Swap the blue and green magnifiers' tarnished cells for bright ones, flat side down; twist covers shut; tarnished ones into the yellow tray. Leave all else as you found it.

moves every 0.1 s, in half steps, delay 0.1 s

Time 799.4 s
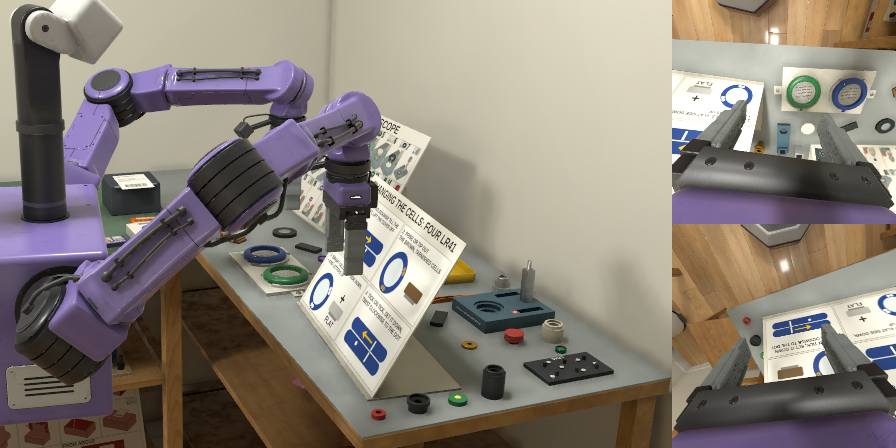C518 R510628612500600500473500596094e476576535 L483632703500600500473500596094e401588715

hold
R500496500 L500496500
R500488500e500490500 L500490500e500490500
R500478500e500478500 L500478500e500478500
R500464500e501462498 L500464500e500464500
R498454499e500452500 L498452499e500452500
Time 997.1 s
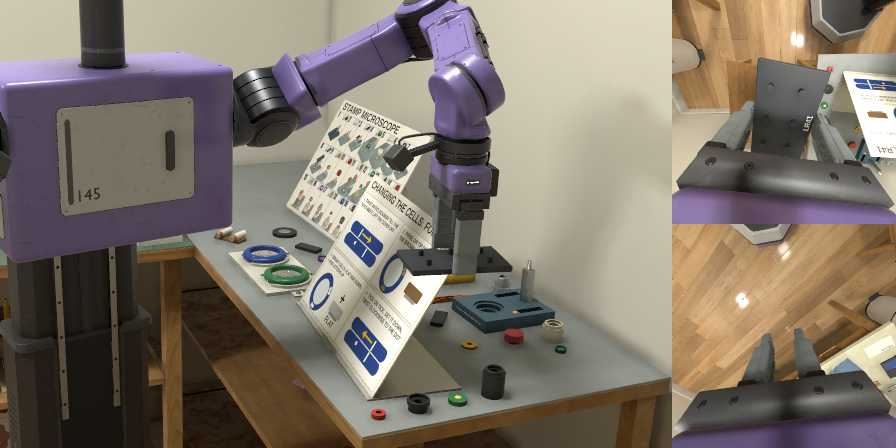C518 R411598477500600500599500486028e334544509 L544603549500600500479500598075e541538632

B501500501
B504500511
B509500528
R502500499 B514501546
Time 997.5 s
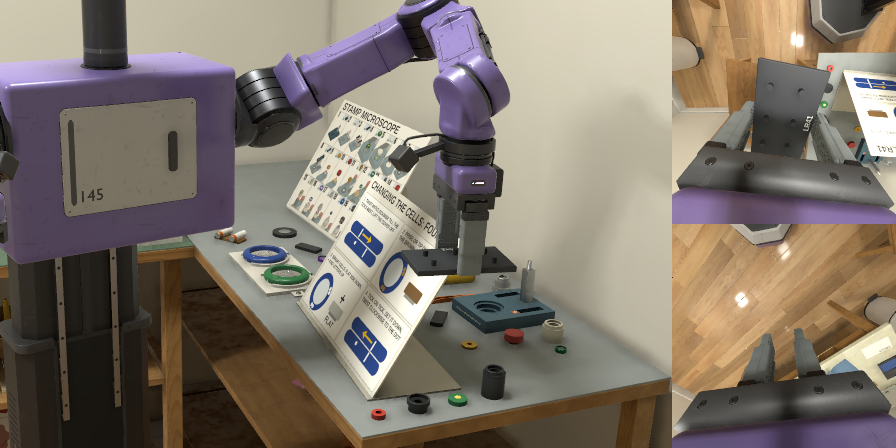C518 R417598475500600500600500490028e339544505 L547603553500600500475500597075e541538635

R509500499 L507502500 B518501556
L508504502 B520501561
R505500502 B520501559
B517501552
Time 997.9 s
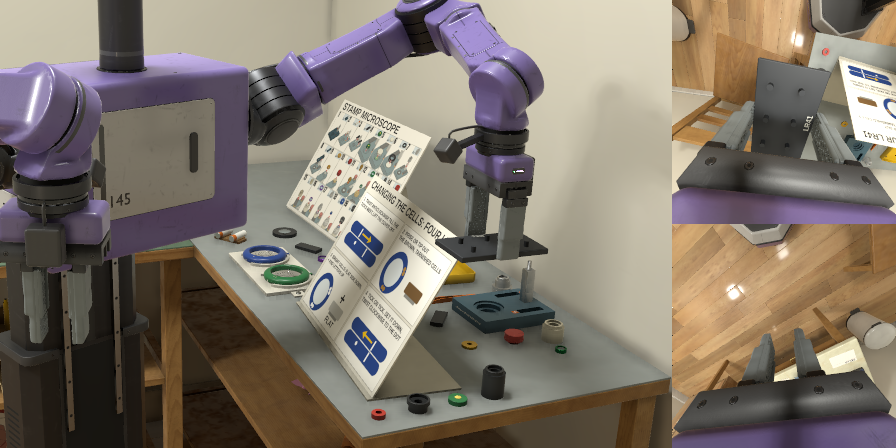C518 R448598471500600500600500508028e364544487 L562604570499600500459500591075e540538651

B512500537
R494498500 L496496499 B506500520
hold
R493500498 L495496497
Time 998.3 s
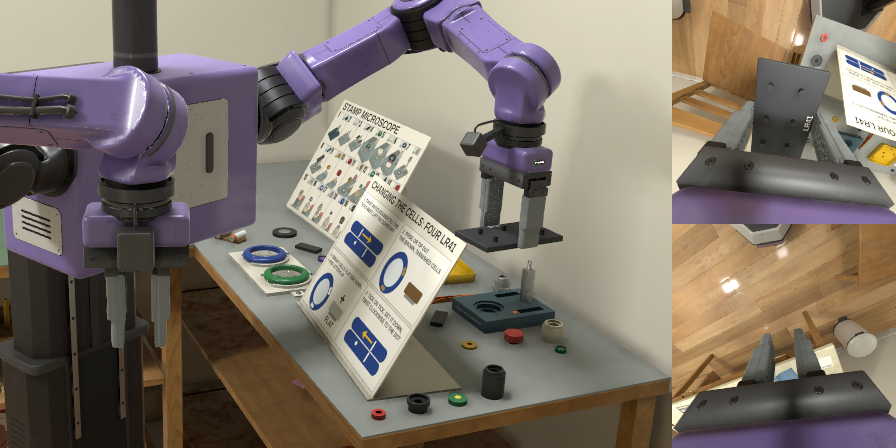C518 R459598471499600500599500514028e375544481 L566604578500600500452500588075e539538656

hold
R498500501
hold
hold
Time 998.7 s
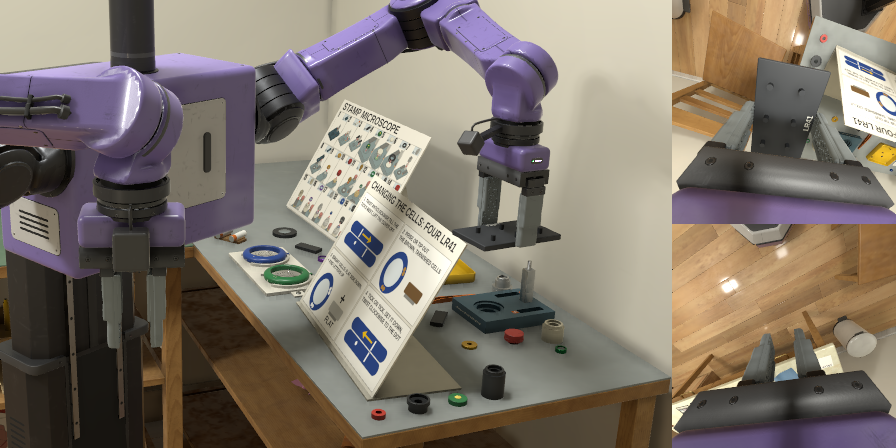C518 R458598471500600500599500515028e375544481 L565603578500600500452500588075e539538656

hold
hold
L524510531500502500500
L552520564
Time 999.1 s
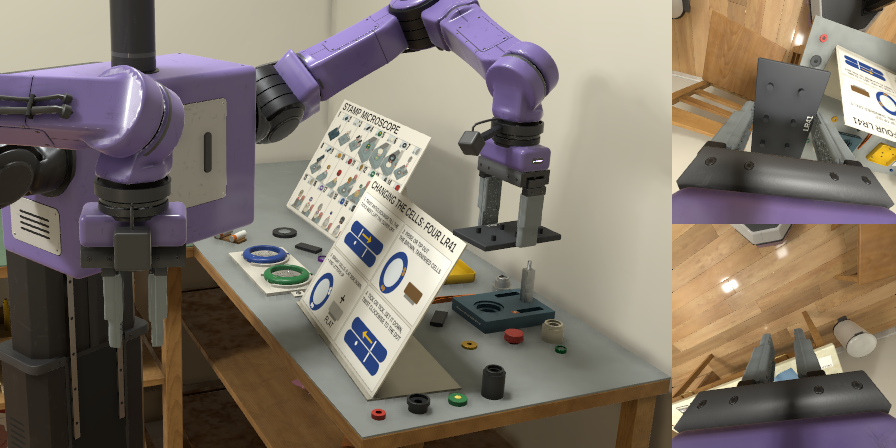C518 R458598471500600500599500515028e375544481 L566604578500600500453500588075e539538657

L574530589500504500500
L578532596500504500500
L578532596500506500500
L576530594
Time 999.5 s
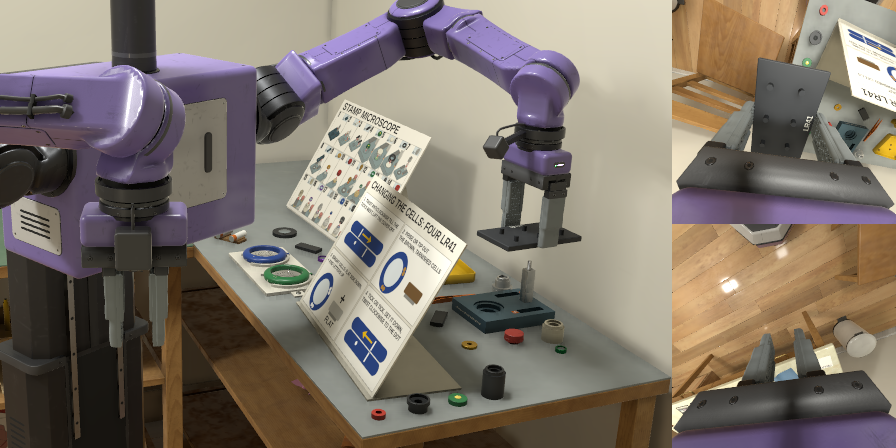C518 R459598472500600500599500515028e375544481 L579609594499600499455500589075e538544667

L578530594502504499500
L577534592502504499500
L575544591501506498500
L571558585
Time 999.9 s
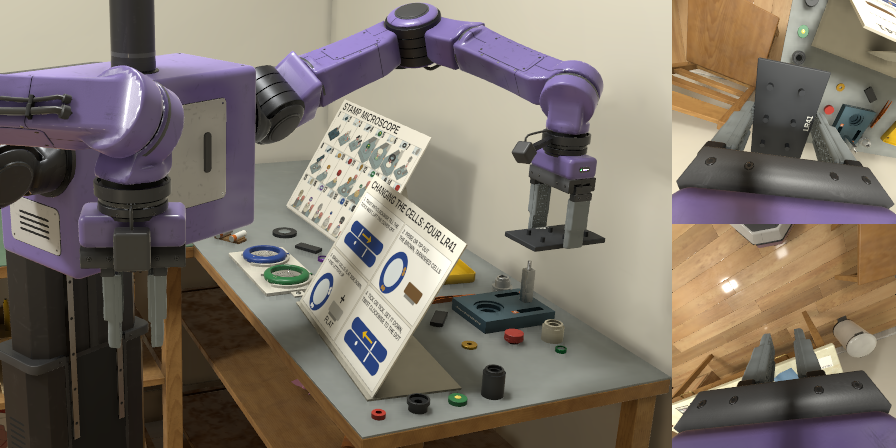C518 R458598471500600500599500515028e375544481 L592615610499600500457500590075e537549673

L562576576501504498500
L552590564502504499500
L539604549
L530614537
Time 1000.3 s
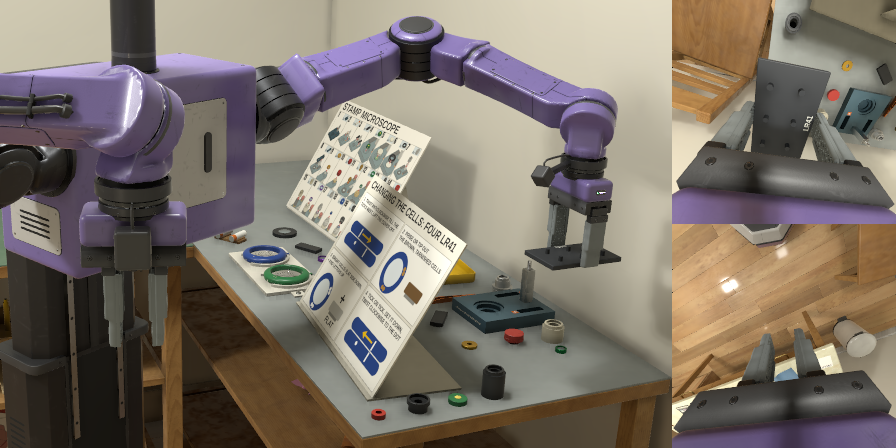C518 R458598471500600500599500515028e375544481 L602630622499600500459499591075e539555673

L523618529499502498500
L519620523
L516618518
L513616515
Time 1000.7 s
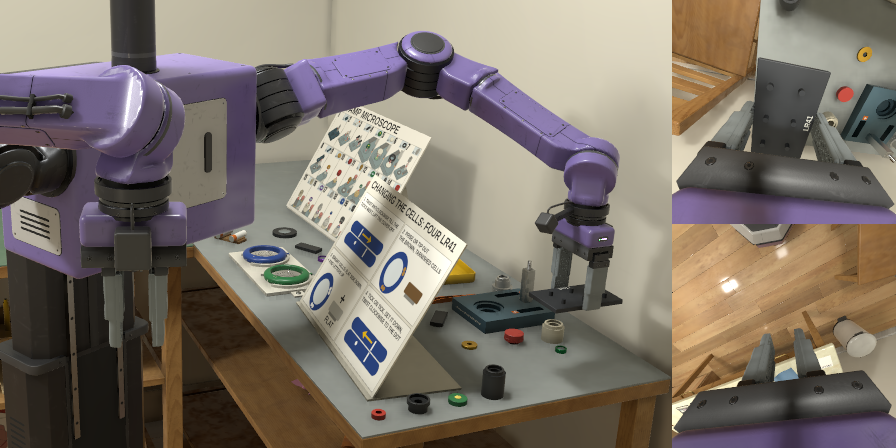C518 R458598471500600500599500515028e375544481 L605648626500600500460499592075e541560671

L509612508
L506604505
L502572501
L500536500
